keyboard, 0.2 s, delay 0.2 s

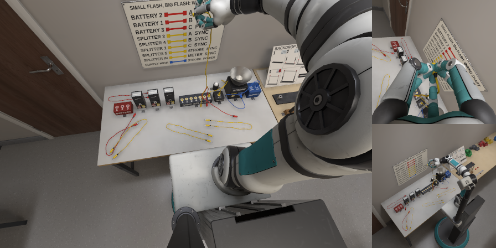R 45 317 601, -67 49 56, 73 32 60, 6, tips 0 -9 141, 9 -3 140, 9 8 142, -9 8 142, -9 -3 141. Base. Camera 1741, 0 90 45, 100 0 0

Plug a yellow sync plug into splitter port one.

> a7 f25 s17 q4 l2 z11
